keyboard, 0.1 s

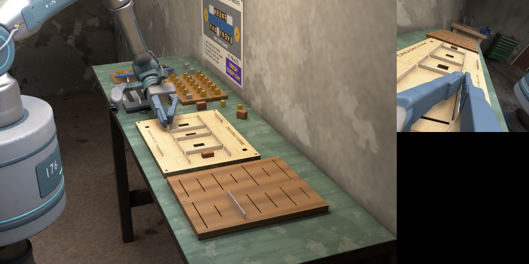R -114 624 1431, 29 33 -90, -95 -3 -31, 1. Base. Camera 651, -1 42 91, 100 3 0

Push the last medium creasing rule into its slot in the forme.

> d1 s1 x1
